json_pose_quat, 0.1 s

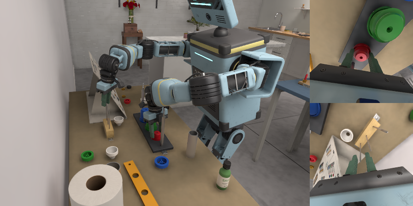R 611 -49 1038, 12 -10 -99, 64 76 0, 24. L 397 125 928, -5 14 -99, -95 -31 0, 42. Base. Camera 706 910 1513, -31 -84 -45, -94 33 4
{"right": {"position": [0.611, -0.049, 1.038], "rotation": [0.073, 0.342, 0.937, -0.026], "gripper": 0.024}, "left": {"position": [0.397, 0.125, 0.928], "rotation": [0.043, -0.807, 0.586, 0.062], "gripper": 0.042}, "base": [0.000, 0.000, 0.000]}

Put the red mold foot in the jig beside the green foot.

{"right": {"position": [0.611, -0.050, 1.039], "gripper": 0.001}, "left": {"position": [0.397, 0.125, 0.926], "rotation": [0.043, -0.807, 0.586, 0.061], "gripper": 0.055}}
